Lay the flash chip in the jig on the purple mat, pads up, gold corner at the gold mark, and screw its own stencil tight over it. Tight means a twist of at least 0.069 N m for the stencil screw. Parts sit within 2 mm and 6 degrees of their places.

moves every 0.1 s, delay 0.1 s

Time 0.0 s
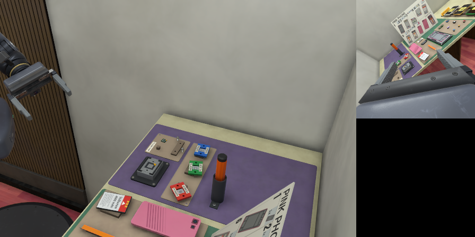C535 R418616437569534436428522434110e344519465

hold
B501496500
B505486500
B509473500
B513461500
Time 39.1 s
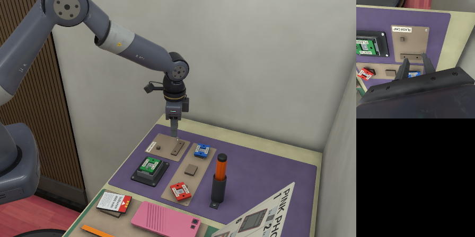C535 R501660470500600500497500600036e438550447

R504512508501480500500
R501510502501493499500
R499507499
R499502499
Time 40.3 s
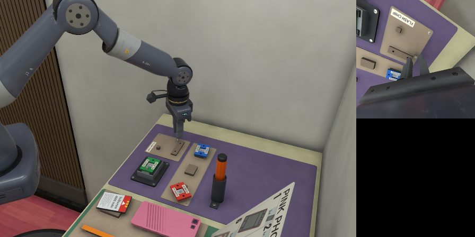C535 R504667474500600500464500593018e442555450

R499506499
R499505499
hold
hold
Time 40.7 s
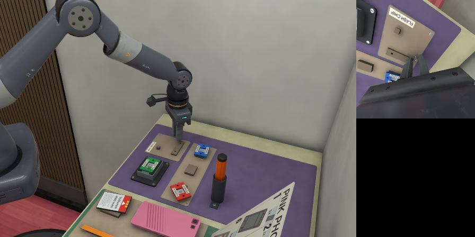C535 R503670474500600500464500593018e443557451

R499499500500500500500
hold
R499499500500500500489
R500499499
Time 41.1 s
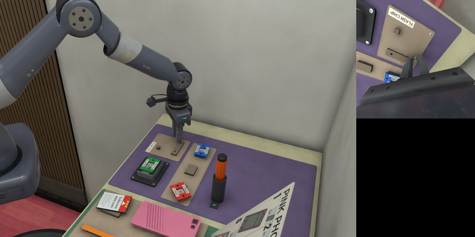C535 R503671474500600500464500593018e443557451

hold
R499499499
hold
hold
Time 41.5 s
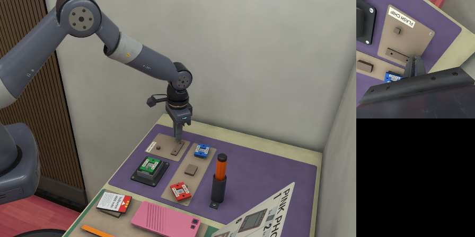C535 R503670474500600500464500593008e443557451

hold
R499495499
R499488499500499500500
R498477498500496500500
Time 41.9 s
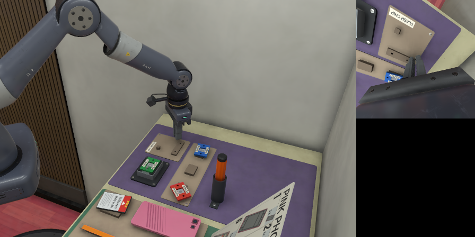C535 R503669474500600500464500593008e443557451

R497471495500490500500
R493475489500474500500
R489485483500459501500
R487493480499452501500
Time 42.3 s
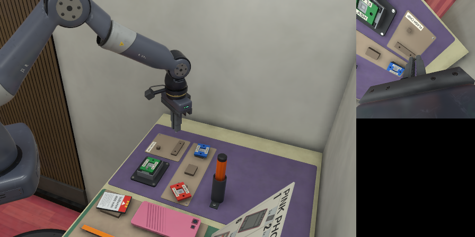C535 R501659471500600500439500580008e438550448

R487497479500451500500
R487499479500450500500
R487499479500450500500
R487499479500450500500
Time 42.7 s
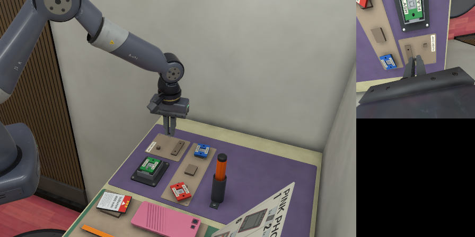C535 R496658462500600500402500519008e435545443

R486499479499450500500
R487499480499451500500
R487499480500450501500
R487499479500450501500
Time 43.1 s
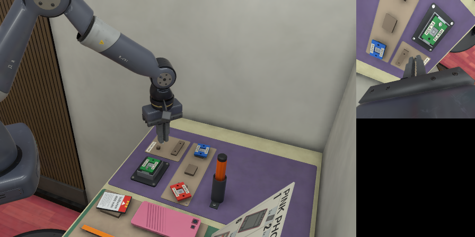C535 R491658453500600500415500447008e432541439

R487499480500451500500
R488499480500453500500
R488500482499456500500
R491505487500467500500
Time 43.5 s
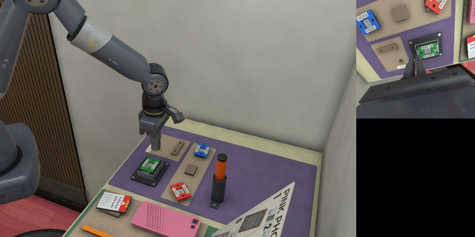C535 R486658444500600500471500404008e429538435

R494510492500481500500
R498510496500492500500
R499506499
hold
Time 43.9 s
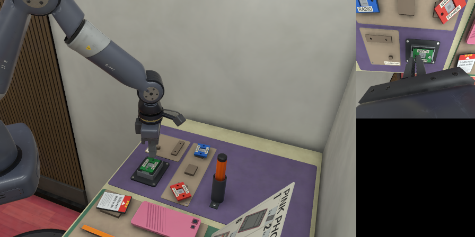C535 R485661441500600500496500400008e430539433

R499501500500500500500
hold
hold
R500501499
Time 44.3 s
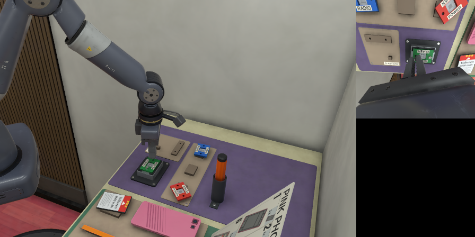C535 R484662441500600500496500400008e430539433

R501504499
R501506499
R500506500
R499505500
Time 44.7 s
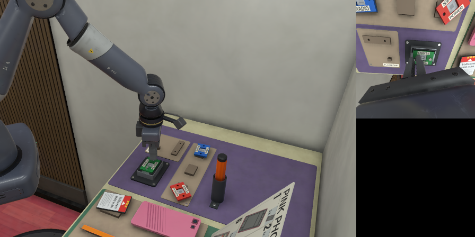C535 R485664441500600500496500400008e432540433

R499505500
hold
hold
R499501499500513499500
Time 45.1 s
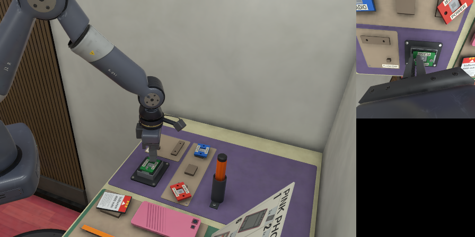C535 R485665441500600500496500400008e433541433

R499501499500529499500
R499501500500542500500
R499501500501551500500
R499501500501555500500
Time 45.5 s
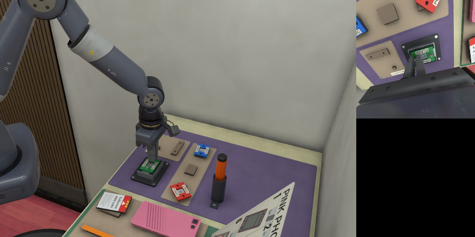C535 R485666441500600500451500413008e432541433

R500501500500556500500
R500501500500557500500
R500501500501556500500
R500501500501556499500
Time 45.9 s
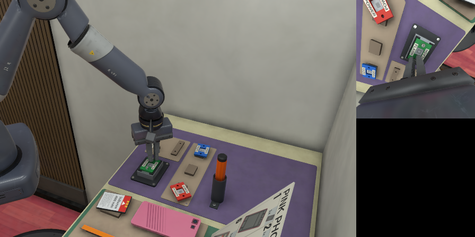C535 R485666441500600500403500477008e433541433

R500501500500556499500
R500501500500556500500
R500501500501556500500
R501501500501556499500
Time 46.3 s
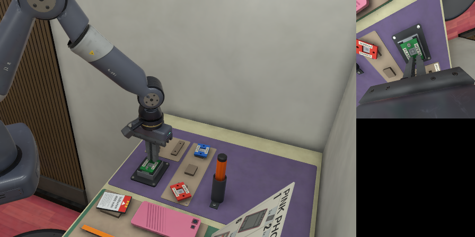C535 R485666441500600500418500557008e433541433

R501501500500556499500
R501501500500556500500
R501501500501556499500
R501500500501556499500
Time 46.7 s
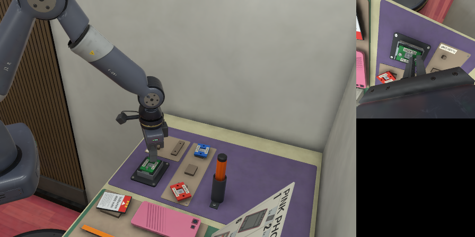C535 R485666441500600499486500599008e433541433

R501500500501556499500
R501500499500556499500
R501501499500556499500
R501500499500556499500
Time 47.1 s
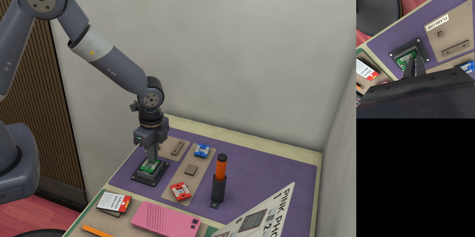C535 R485666441500600500564500577008e433541433

R501500499501556499500
R501500499501556499500
R500500499500556499500
R500500499500556500500
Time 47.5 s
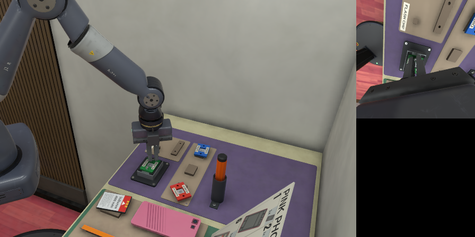C535 R485666441500600500600500505008e433541433

R500500499500556500500
R500500499500556499500
R500500499500554499500
R500500499500546499500
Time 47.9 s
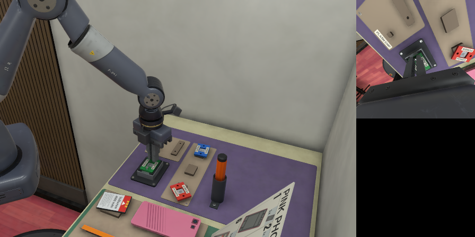C535 R485666441500600500571500430008e433541433

R500500499500536500513
R500500499500520500500
hold
R499500500500501500500
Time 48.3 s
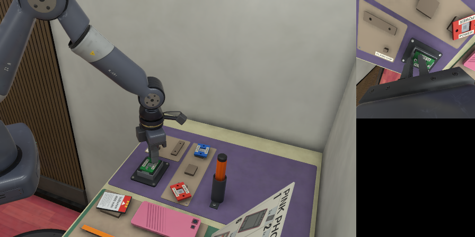C535 R485666441500600500535500406020e433541433

hold
hold
R499494499
R500487499500497499526
R505479496500484499500
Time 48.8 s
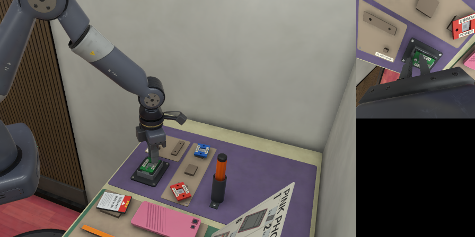C535 R485665441500600500534500406021e432541433

R510474492500469500500
R515475488500456501500
R517479487500450501500
R518482487499447500500
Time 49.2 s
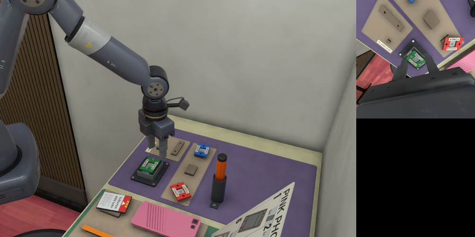C535 R489655438500600500570500428047e429538431

R518482487499446500500
R518481487500446500500
R518481487500446500500
R518481487500446500500
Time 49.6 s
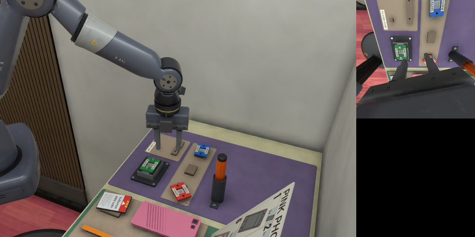C535 R497647433500600500600500500047e430538428

R518481487499445500500
R518481487499445500500
R517481487500446500500
R517482486500447500500
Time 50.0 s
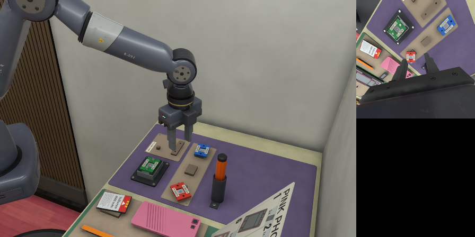C535 R506639428500600500568500573047e432540426

R518482486499446500500
R519482487499446500500
R520484486500446501500
R522488484500446501500
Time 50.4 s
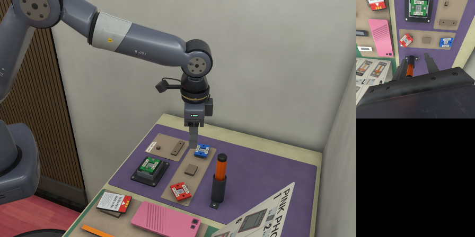C535 R514632422501600500495500600047e435543423

R524492482499447500500
R525496481499452499500
R525500482500458500500
R520503486500468500500
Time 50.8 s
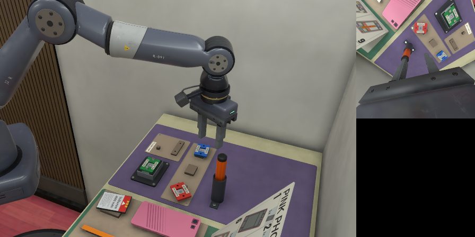C535 R525628415500600500427500568047e443550420

R513503491500479500500
R505500496500490499500
hold
hold
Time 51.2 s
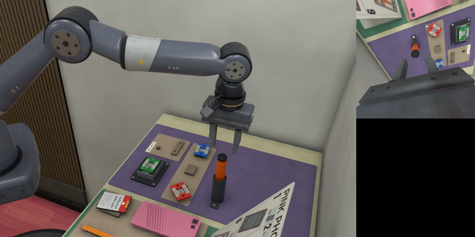C535 R532629411500600500408500539047e448558418

hold
hold
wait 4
R499504500
R498510499499500501500
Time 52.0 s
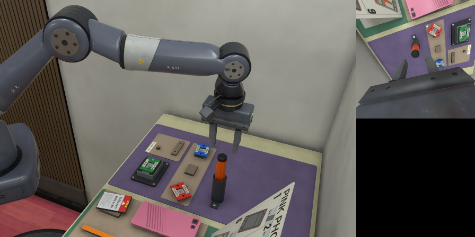C535 R532629411501600500408500539047e448558418

R498518498
R498524498500500500488
R498528498
R499527499
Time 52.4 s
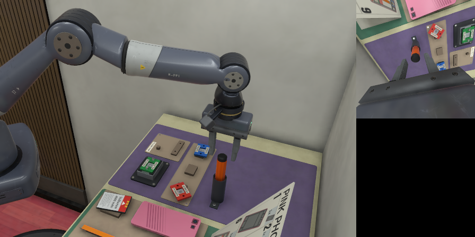C535 R531636411500600499408500539042e449560418

R499523500
R499516500
R499511500
R499508500
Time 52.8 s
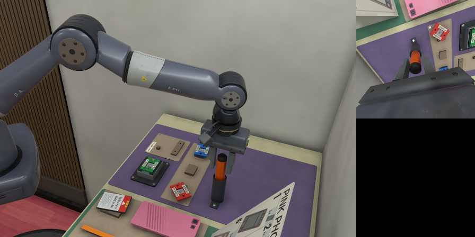C535 R531647411500600500408500539035e451562418

R499505500
hold
hold
R499498500500500500480
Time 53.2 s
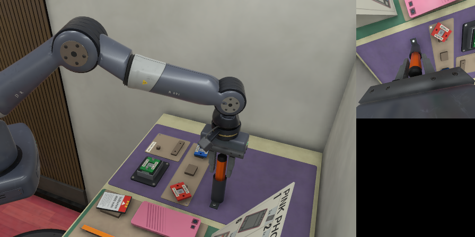C535 R531649411500600500408500539035e452563418

hold
hold
hold
hold
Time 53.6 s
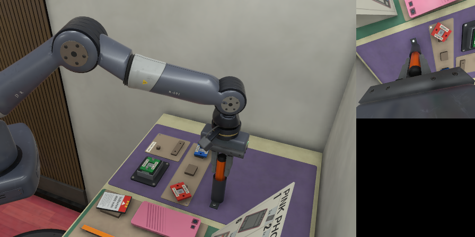C535 R532649411500600500408500539023e452563418

hold
R499494500
R499488500
R499477500
R499467500
R498457500
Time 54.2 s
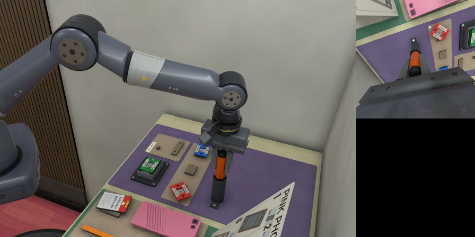C535 R532644411500600500408500539023e451562418

R497452501
R488457505500496500500
R477468511500491500500
R465486516500487500500
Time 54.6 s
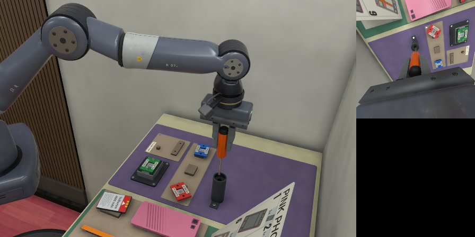C535 R530626411500600500407500537023e446555418

R458502520500484501500
R454508521500483501500
R454508521500483500500
R454509521500482500500
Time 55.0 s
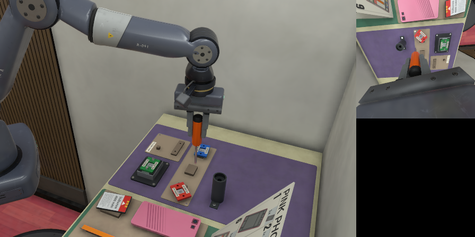C535 R513624419500600499401500516023e432540422

R453509522500482501500
R454509521500483501500
R456509520500484501500
R463511517500486500500
